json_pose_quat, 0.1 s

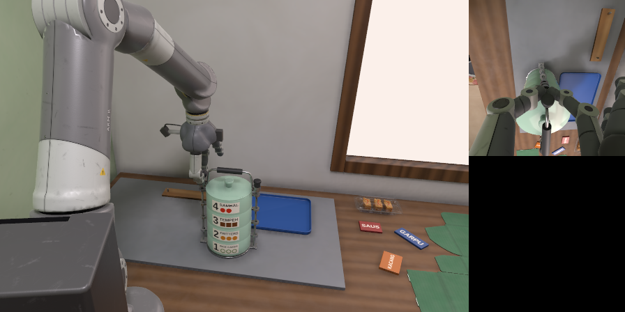R 579 -179 247, 10 -3 -99, 96 -26 10, 1, tips 0 -14 175, 30 118 162, 0 10 175, -30 118 162. Base. Camera -344 -183 777, 89 -9 -45, -9 -100 1
{"arm": {"position": [0.579, -0.179, 0.247], "rotation": [0.041, 0.792, 0.608, 0.031], "gripper": 0.001, "thumb": [0.000, -0.014, 0.175], "index": [0.030, 0.118, 0.162], "middle": [0.000, 0.010, 0.175], "ring": [-0.030, 0.118, 0.162]}, "base": [0.000, 0.000, 0.000]}

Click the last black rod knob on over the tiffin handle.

{"arm": {"position": [0.579, -0.179, 0.251], "rotation": [0.036, 0.793, 0.608, 0.028], "gripper": 0.000, "thumb": [0.000, -0.013, 0.174], "index": [0.030, 0.117, 0.162], "middle": [0.000, 0.007, 0.175], "ring": [-0.030, 0.118, 0.163]}}
